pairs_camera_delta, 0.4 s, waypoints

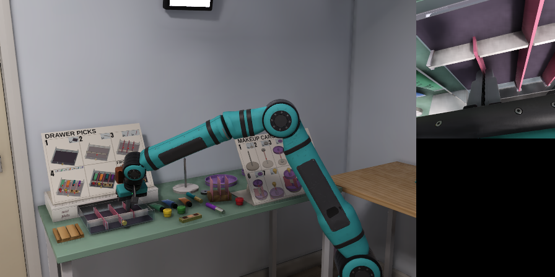R -313 274 1595, -21 78 59, -88 12 -47, 2. Base. Camera 618, -2 -98 -20

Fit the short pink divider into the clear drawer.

position x=+0 y=+1 z=+1 rotation rx=-0.4 ry=+0.1 rz=-0.2 grip=+15 | base forward=+0 left=+0 turn_left=+0.0
